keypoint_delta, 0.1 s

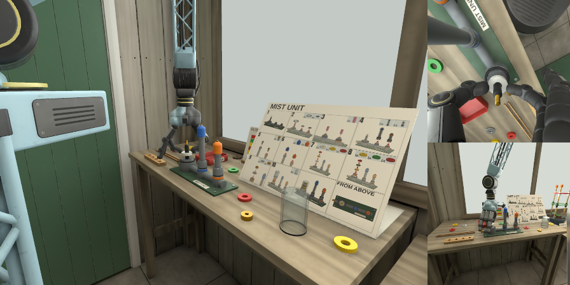R -109 232 846, -3 100 -1, -100 -3 -4, 32, tips 0 -31 158, 30 95 176, 0 25 160, -30 95 177. Camera 312, 0 23 97, 100 1 0

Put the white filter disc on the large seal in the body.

R500513499486500500515501501t500505498i500500500m500493497r500500500
